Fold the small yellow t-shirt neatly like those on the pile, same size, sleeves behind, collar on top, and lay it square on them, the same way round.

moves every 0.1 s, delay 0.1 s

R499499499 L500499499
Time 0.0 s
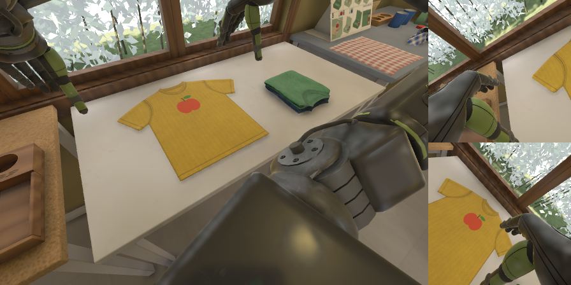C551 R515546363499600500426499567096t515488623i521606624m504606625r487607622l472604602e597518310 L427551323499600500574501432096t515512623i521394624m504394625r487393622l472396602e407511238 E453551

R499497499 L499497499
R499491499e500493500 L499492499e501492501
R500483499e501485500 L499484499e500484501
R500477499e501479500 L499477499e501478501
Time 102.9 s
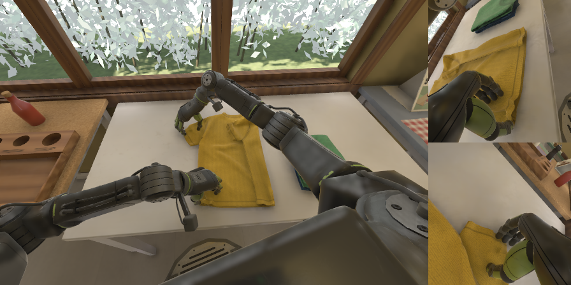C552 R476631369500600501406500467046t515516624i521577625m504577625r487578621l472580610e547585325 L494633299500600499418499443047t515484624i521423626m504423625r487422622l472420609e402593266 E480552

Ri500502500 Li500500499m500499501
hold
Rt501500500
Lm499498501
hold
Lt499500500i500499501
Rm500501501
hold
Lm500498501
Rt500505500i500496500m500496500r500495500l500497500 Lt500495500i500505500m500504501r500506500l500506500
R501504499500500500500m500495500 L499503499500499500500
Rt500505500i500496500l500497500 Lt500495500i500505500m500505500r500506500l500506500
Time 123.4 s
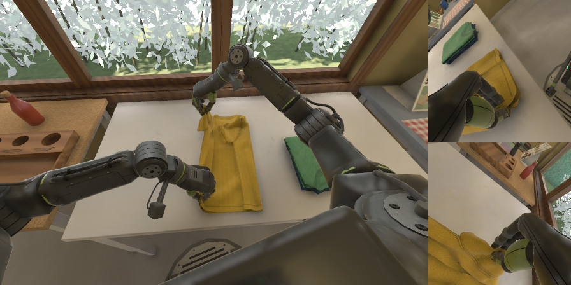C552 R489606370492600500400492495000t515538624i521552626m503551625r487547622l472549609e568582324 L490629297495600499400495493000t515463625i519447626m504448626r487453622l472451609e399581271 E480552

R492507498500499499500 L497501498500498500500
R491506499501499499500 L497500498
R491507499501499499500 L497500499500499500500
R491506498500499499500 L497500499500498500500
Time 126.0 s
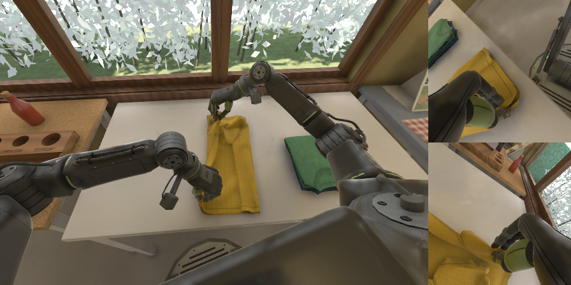C552 R503614370482598498402482509000t515538624i521552626m503551625r487547622l472549609e583588316 L491629296476597498403476509000t515463625i519447626m504448626r487453622l472451609e408577280 E480552

R510506499500503502500 L501499499499503503500
R509506499499503502500 L501500499499503503500
R509506498499503502500 L501500499499503504500
R509506499500503502500 L501500499499502504500
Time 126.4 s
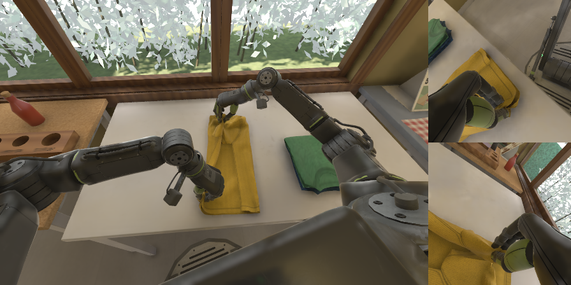C552 R508617370478598498403479513000t515538624i521552626m503551625r487547622l472549609e586589312 L492629297472596498405472514000t515463625i519447626m504448626r487453622l472451609e411576282 E480552

R509506499500502502500 L502499499499502503500
R509505499499502502500 L501499498499503503500
R505502499
hold
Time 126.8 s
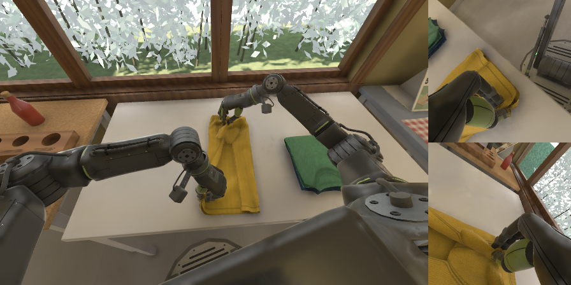C552 R512620370475597498405476517000t514538624i521552626m503551625r487547622l472549609e590591309 L492629296466594497407467518000t515463625i519447626m504448626r487453622l472451609e415574284 E480552

hold
hold
hold
R500500499 L501499499500500498500t502479492i501513495m500505497r500498500l500498500
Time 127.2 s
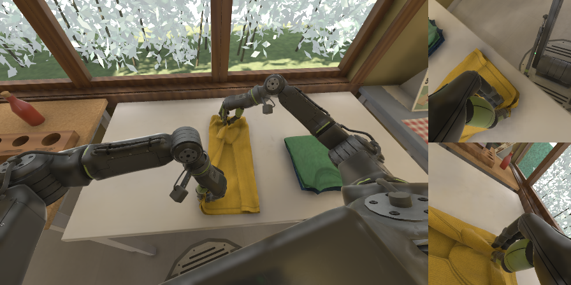C552 R512621370475597498405476518000t514538624i521552626m503551625r487547622l472549609e590591309 L492629296466594497407467519000t515463625i519447626m504448626r487453622l472451609e415574285 E480552

R501500499 L501499499501499497500t501492496i502500499m500496499r500489501l499490501
R501500499 L501499499501499496500t500508499i502488500m500489500r499481500l499483501
R501500499 L501499499500499496500t500513499i500484499m501486499r500481500l500482500
L501499499500499496500t500516501i500483499m501485500r501487499l501489499
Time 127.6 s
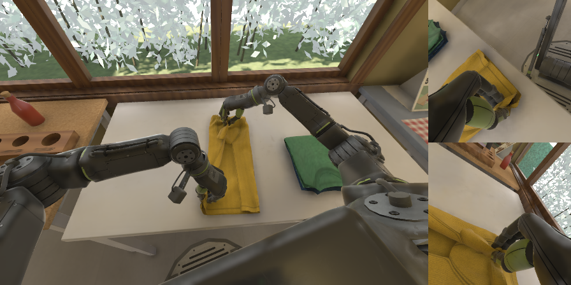C552 R512621370475597498405476518000t514538624i521552626m503551625r487547622l472549609e590591309 L493629297470595498406471518004t515463624i521444626m504444625r487443622l471442610e414575284 E480552

R501500499 L501499499501499496500t500509500i500491499m500490500r501493500l501493499
R502501499 L502499499501499496500t500503500i500497500m500496500l501495500
R503502500 L503499500501499495500i500501500
R503502501 L503499500501499495500
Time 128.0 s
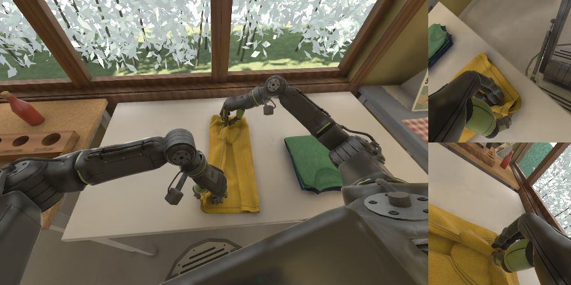C552 R513622370475597498405476518000t514538624i521552626m503551625r487547622l472549609e590591308 L494629297475597498404476516032t515477624i521429625m504430625r487430622l472429609e412577282 E480552

R503502501 L502498499501499495500
R503502500 L502498499501499495500
R503502500 L502499499501499495500
R503501500 L503499499500499495500
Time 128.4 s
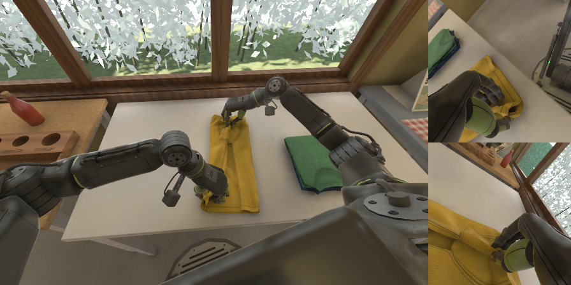C552 R515623371475597498405476518000t514538624i521552626m503551625r487547622l472549609e590591308 L496629297483599499402483514032t515477624i521430625m504430625r487430622l473428610e410579280 E480552

R503501500 L502499500500499495500
R502501500 L501499500
hold
hold
